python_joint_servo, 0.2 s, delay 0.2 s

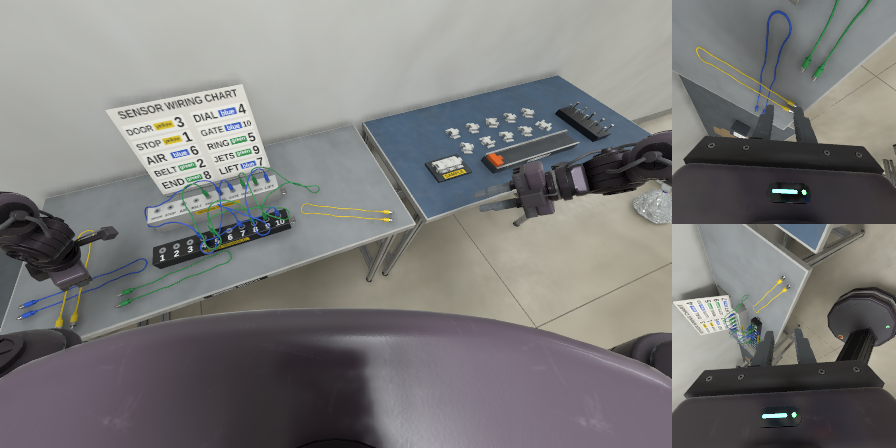R joints 74 90 -82 98 -60 37 -36, 447 -366 250, 22 65 -73, -54 -54 -64, 28. L joints 49 101 -75 102 -70 -27 -132, 281 639 160, -7 49 -87, -73 -62 -29, 28. Torso joints 873. Base. Head 0 60. Camera 120 0 707, 50 0 -87, 0 -100 0
right.servo_j([1.285, 1.575, -1.423, 1.710, -1.045, 0.648, -0.634])
right.gripper.move(0.028)
left.servo_j([0.853, 1.760, -1.307, 1.785, -1.218, -0.478, -2.304])
left.gripper.move(0.028)
torso.move(0.873)
base.move(0.000, 0.000, 0.000)
head.move(0.001, 1.050)

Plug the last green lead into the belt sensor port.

right.servo_j([1.285, 1.577, -1.423, 1.711, -1.044, 0.648, -0.634])
left.servo_j([0.772, 1.480, -1.315, 1.499, -1.325, -0.557, -2.543])
head.move(-0.001, 1.050)
